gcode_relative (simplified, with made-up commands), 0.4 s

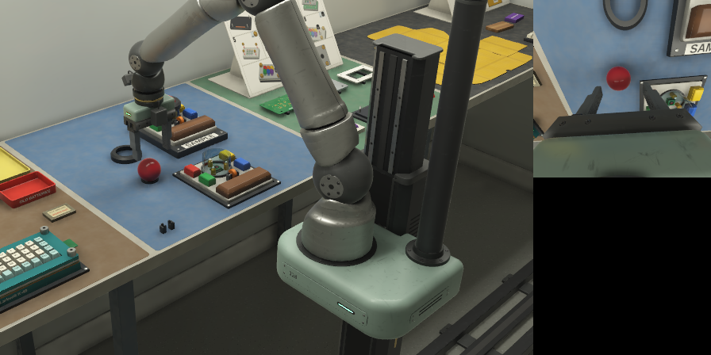R 148 -476 82, 0 0 -100, -100 0 0, 74. Base. Camera 1028 763 883, -62 -61 -50, -71 70 3

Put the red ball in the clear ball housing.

G91 G1 X5.9 Y-3.6 Z0.1
